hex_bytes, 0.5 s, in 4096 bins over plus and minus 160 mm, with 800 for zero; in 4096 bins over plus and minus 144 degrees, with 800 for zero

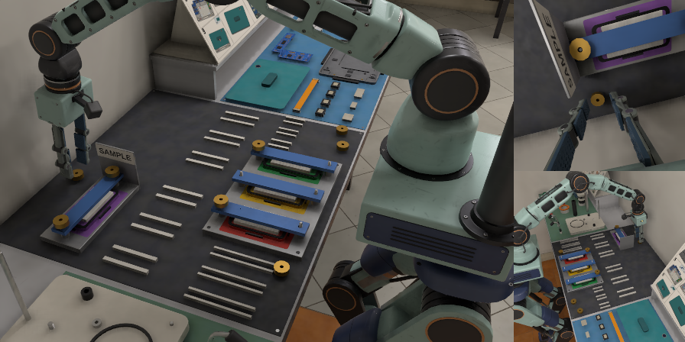R -379 644 855, -11 99 3, -36 -1 -93, 41. Base. Camera 1477, 0 62 79, 100 0 0

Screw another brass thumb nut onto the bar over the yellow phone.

7ED7C58EE8067FD7FEB26800800800
